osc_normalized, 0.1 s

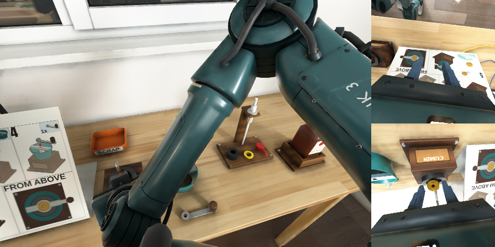R 356 106 110, 70 28 -65, -38 93 -1, 44. L 282 387 209, 0 0 -100, 0 100 0, 48. Base. Head -8 41. Camera 113 -11 500, 75 -10 -66, -14 -99 0

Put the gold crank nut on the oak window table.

[0.018, 0.008, -0.016, 0.000, 0.000, 0.000, 0.20, 0.000, 0.000, 0.000, 0.000, 0.000, 0.000, 0.13, 0.000, 0.000, 0.000, 0.000, 0.000]
